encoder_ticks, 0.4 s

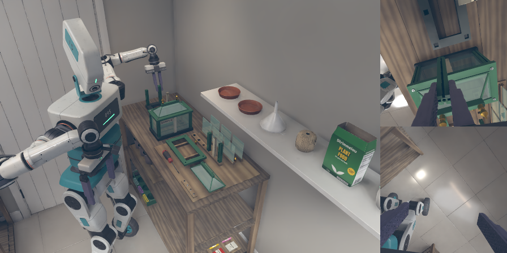R joints 159 73 -130 119 -62 105 -137, 320 -349 342, 0 0 -100, 0 -100 0, 128. L joints 81 135 -72 101 -66 96 100, 137 604 267, 21 -17 -96, 76 65 5, 20. Torso joints 395. Base. Camera 888 -999 1159, -26 79 -56, 95 32 0
3858,2879,567,3405,1348,3245,493,128,2973,3587,1234,3194,1292,3137,3183,20,395,0,0,2048

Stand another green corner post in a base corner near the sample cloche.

3856,2883,565,3410,1342,3241,494,128,3054,3599,1006,3171,1248,3004,3153,0,398,0,0,2048
